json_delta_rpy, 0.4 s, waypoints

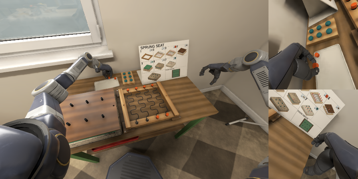R 654 -353 171, 0 0 -100, 90 43 0, 72, tips 15 3 125, 23 90 126, 6 91 126, -10 40 66, -21 39 60. L 665 341 49, 0 1 -100, -73 68 0, 5, tips 15 -32 124, 16 -60 126, 7 -44 68, -10 -40 60, -21 -40 55. Base. Head 11 50. Camera 111 15 610, 63 13 -77, 19 -98 0

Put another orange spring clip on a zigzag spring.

{"right": {"position": {"x": -0.1, "y": -0.3, "z": 0.0}, "rotation": {"roll": 0.1, "pitch": 0.0, "yaw": 0.0}, "grip": 0.76, "thumb": {"thumb_x": 0.1, "thumb_y": -0.3, "thumb_z": 0.0}, "index": {"index_x": 0.0, "index_y": -0.4, "index_z": 0.0}, "middle": {"middle_x": 0.0, "middle_y": 0.2, "middle_z": 0.0}, "ring": {"ring_x": -0.1, "ring_y": 0.1, "ring_z": -0.6}, "little": {"little_x": 0.4, "little_y": 0.1, "little_z": 0.0}}, "left": {"position": {"x": -44.7, "y": -73.6, "z": 24.1}, "rotation": {"roll": -0.4, "pitch": 0.4, "yaw": 2.2}, "grip": 0.00, "thumb": {"thumb_x": 0.6, "thumb_y": -8.3, "thumb_z": -1.8}, "index": {"index_x": 0.5, "index_y": 7.5, "index_z": -2.0}, "middle": {"middle_x": 0.0, "middle_y": 0.0, "middle_z": -2.8}, "ring": {"ring_x": 0.0, "ring_y": -1.3, "ring_z": -1.9}, "little": {"little_x": -0.1, "little_y": -1.1, "little_z": -1.3}}}
